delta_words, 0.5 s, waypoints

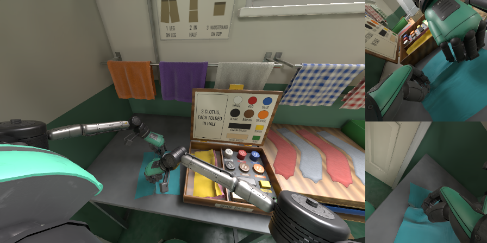R -133 555 271, 0 100 2, -98 0 19, 0, tips 16 53 118, 22 57 125, 5 55 123, -13 55 122, -28 57 109. L -144 555 423, 0 100 -1, -99 0 13, 0, tips 17 -49 120, 22 -61 126, 4 -55 124, -12 -53 121, -28 -55 109. Base. Head 26 35. Camera 593, -1 62 79, 100 2 0

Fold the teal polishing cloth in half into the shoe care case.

R left 4 up 12 tipnear 1t499490507i499495501m499499502r500497500l500495500 L right 4 up 12 tipaway 0t500489495i498515495m500504498r500500500l500499500 B500500500
